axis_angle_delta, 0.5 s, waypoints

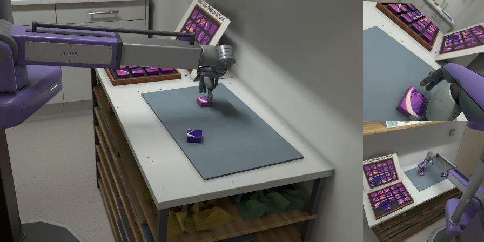R 600 464 53, 0 0 -100, -53 85 0, 60, tips 15 10 122, 23 85 123, 6 85 123, -9 32 78, -18 32 70. Base. Camera 893 -1068 827, -21 84 -50, 96 27 5

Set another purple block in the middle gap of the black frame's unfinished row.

position: -0.2 -0.1 -2.0; rotation: -0.27 0.13 0.95 0.5; gripper: 5.2; thumb: 0.0 0.5 0.0; index: 0.0 -0.5 0.0; middle: 0.0 -0.5 0.0; ring: 0.0 -0.1 -0.2; little: 0.0 0.0 0.1
base: 0.0 0.0 0.0
